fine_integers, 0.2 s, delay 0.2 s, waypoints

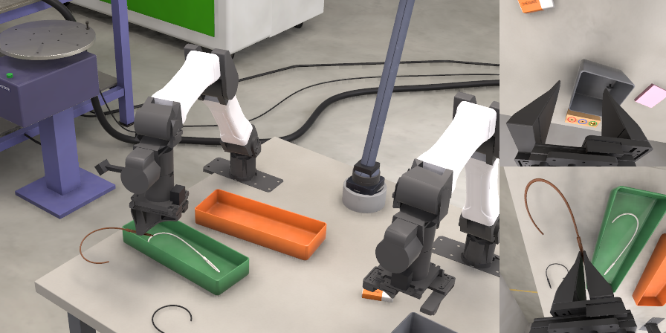R 492 -254 102, 3 0 -100, -97 -25 -3, 5. L 397 294 114, 3 -1 -100, 0 100 -1, 75. Camera 1510 680 1055, -72 -48 -51, -56 83 1
49191,-25369,10155,-24605,19145,-387,461,39679,29370,11396,-66,31095,-88,7500

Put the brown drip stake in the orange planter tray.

41404,-20968,12155,-22875,21369,-141,151,39681,29357,11396,-61,31095,-88,7500
